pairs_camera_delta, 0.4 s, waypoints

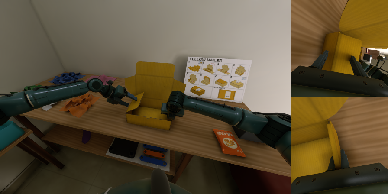R 145 112 579, 9 48 87, 98 13 -17, 9. L -86 28 567, 69 39 61, 72 -45 -53, 69. Base. Camera 458, 0 -81 -59

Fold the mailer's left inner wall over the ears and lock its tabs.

R: position x=+1 y=+7 z=+5 rotation rx=+0.1 ry=-0.2 rz=+0.1 grip=-5 | L: position x=+9 y=+24 z=+24 rotation rx=+6.1 ry=-13.9 rz=+17.5 grip=-20 | base forward=+0 left=+0 turn_left=+0.0
